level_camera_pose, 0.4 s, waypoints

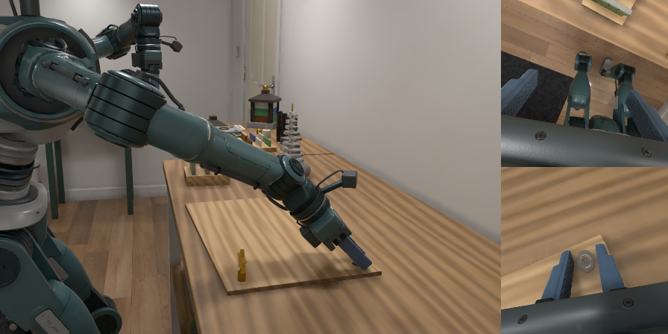R 203 362 771, 70 71 5, 8 0 -100, 29. L -274 136 1302, 0 100 0, 39 0 -92, 110. Base. Camera 387, 0 25 97, 100 -2 0
R551591443570571505508500400029 L431534575500600500539500408110 B500500500

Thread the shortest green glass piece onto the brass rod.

R551591443570571505508500400000
